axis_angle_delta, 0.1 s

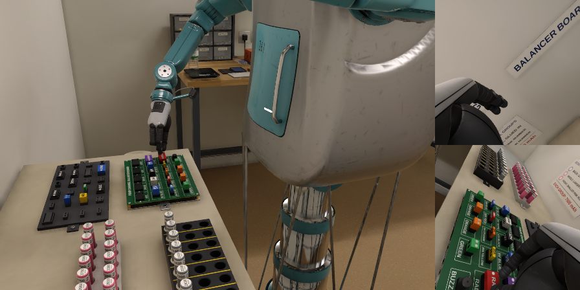R 310 -319 56, 1 7 -100, 45 89 7, 3, tips 16 33 124, 16 60 125, 6 43 75. L 517 -36 506, 0 0 -100, -100 0 0, 96, tips 15 12 123, 21 -106 124, 4 -106 125. Base. Camera 397 654 476, -23 -89 -39, -97 25 0

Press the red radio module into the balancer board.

right rotation: -0.02 -0.07 1.00 6.5; gripper: 0.3; thumb: 0.0 0.0 0.0; index: 0.0 0.1 0.0; middle: 0.0 0.0 0.0
left position: 0.0 0.0 0.0; rotation: -0.24 -0.97 -0.08 0.1
base: 0.0 0.0 0.0
